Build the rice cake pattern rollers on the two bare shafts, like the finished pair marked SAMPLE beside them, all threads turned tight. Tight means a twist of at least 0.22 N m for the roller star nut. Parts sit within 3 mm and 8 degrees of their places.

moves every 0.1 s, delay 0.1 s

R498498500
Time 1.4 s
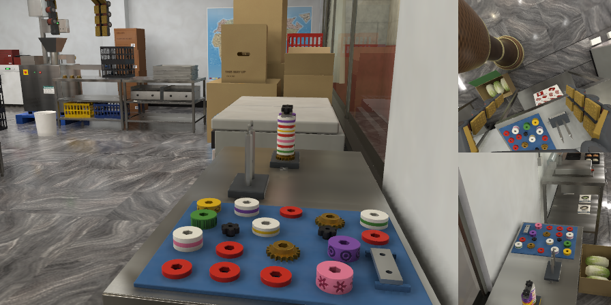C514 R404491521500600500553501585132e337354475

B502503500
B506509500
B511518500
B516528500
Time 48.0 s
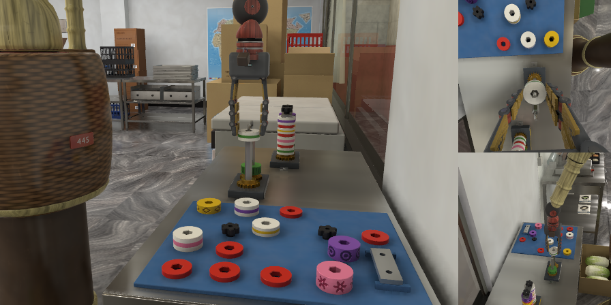C514 R509547500500600500402500519052e457386497

R499539500
R499537500
R498532499
R498522499
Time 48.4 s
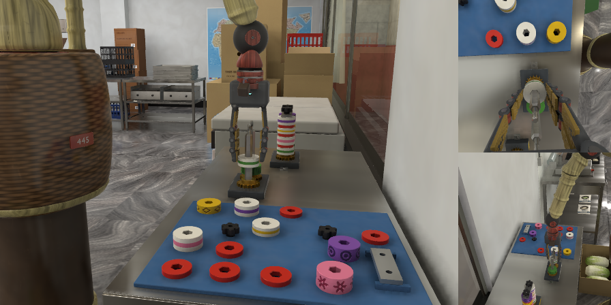C514 R509564500499600500402499519052e465399497

R498512500
R498504500
hold
hold
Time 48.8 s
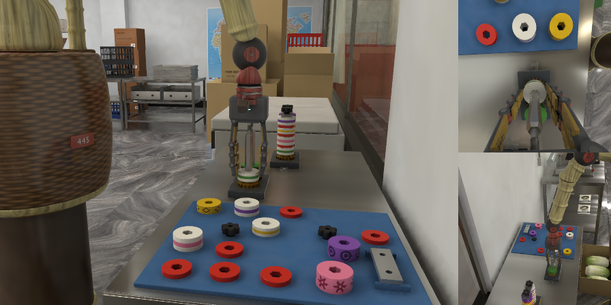C514 R509571500500600500402500519052e468404498

R499499500500500500513
hold
hold
hold
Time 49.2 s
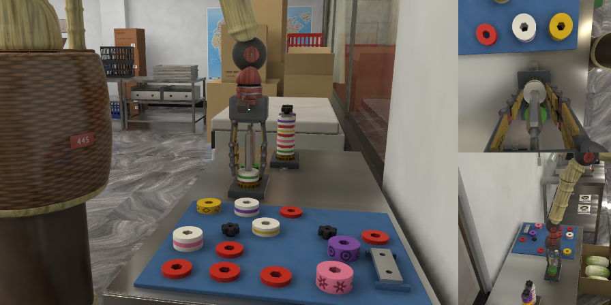C514 R509571500500600500402500518053e468404498

hold
hold
R498493499
R498486499
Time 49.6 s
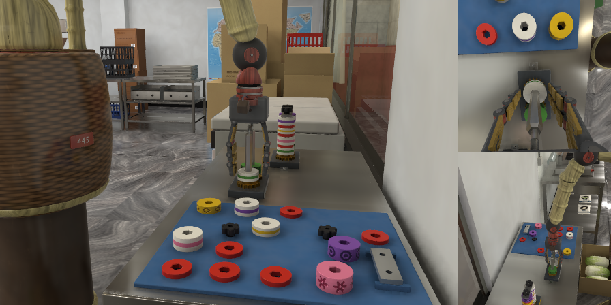C514 R509571500500600500402500518065e468404498

R499474499
R498460500
R499448500
R498444500
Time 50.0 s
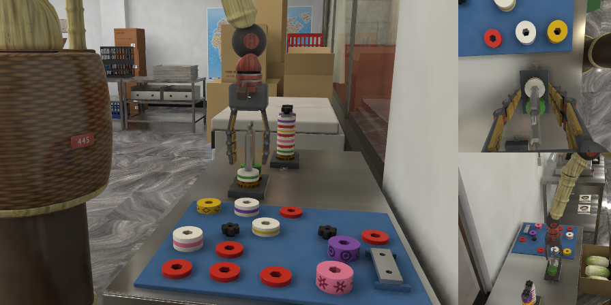C514 R509561500500600500402500519065e464396497

R497446493
R496451483
R495467469501500501497
R493490454
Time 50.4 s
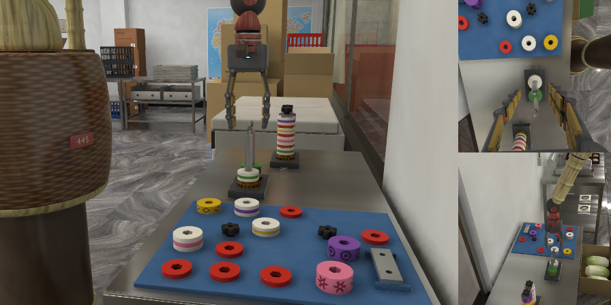C514 R508539497501600500402501518065e452379494

R492507446
R493514446499501500500
R492516447
R490517448
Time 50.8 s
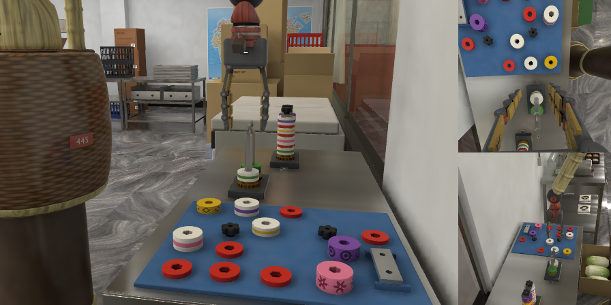C514 R506539475500600501402500519062e451379482

R490518448
R491518447
R491518447
R492518446
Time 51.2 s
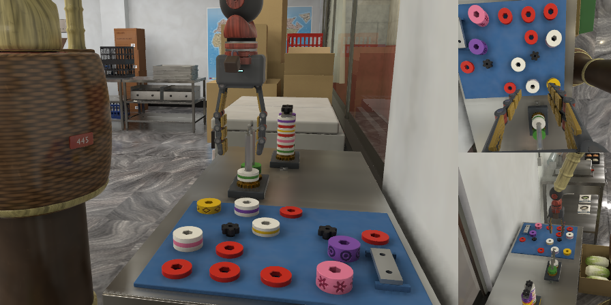C514 R502547453500600501402500519062e453385468

R492519447
R492519447
R491518447
R491518447
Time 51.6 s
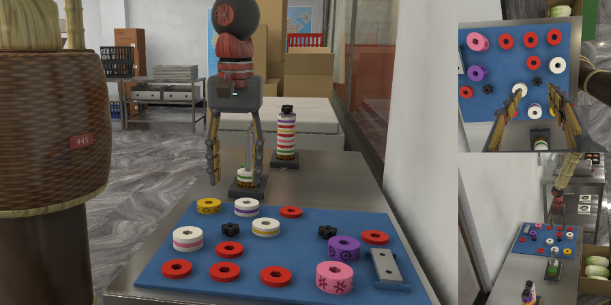C514 R499556430500600501402500519062e454394453

R491519448499501500500
R492521450
R493522457
R494524468
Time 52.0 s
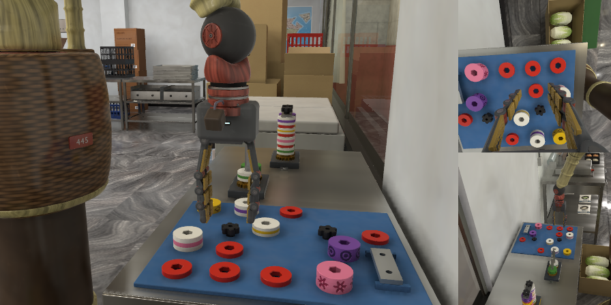C514 R495565408500600501402499520062e453404439

R496522480
R498516491
R499509498
hold
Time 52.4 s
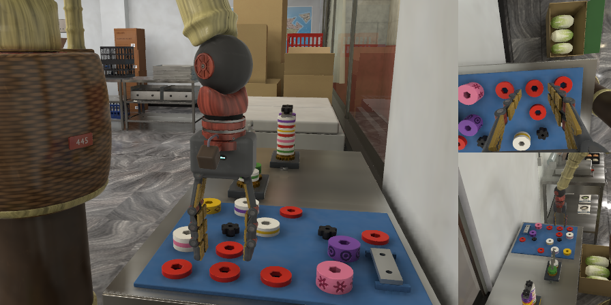C514 R494575398500600501402500520062e454413431

hold
R499498500
hold
hold
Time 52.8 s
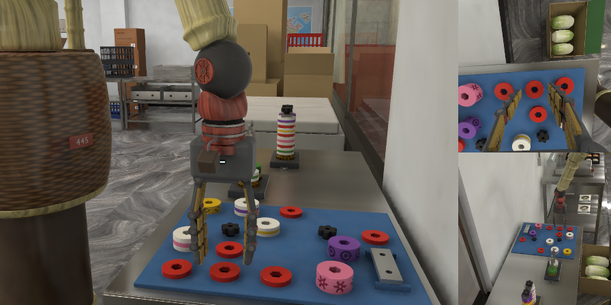C514 R494575398500600500402500520062e454414431

hold
R500499500
hold
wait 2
R499504501
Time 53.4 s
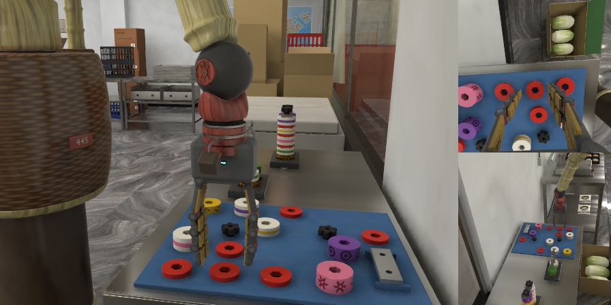C514 R494575398500600500402500520062e454414431

R499510502
R499512502
R499509501
R499504500
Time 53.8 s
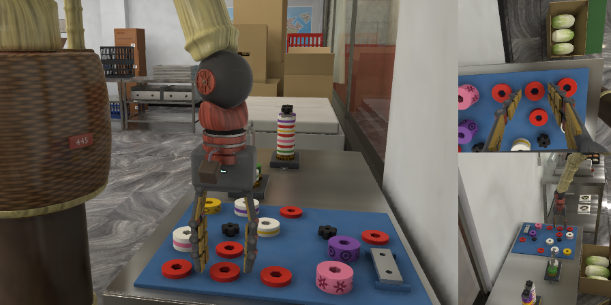C514 R494579399500600501402500520062e455417431

hold
hold
R499498501500500500460
R499498500500500500460
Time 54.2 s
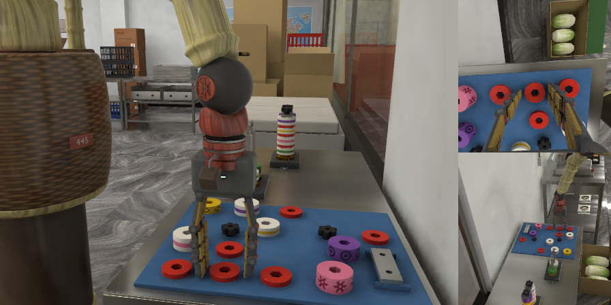C514 R494581398500600500402500520062e455418430

R499498500500500500460
hold
R499499501500500500460
R499499501500500499460
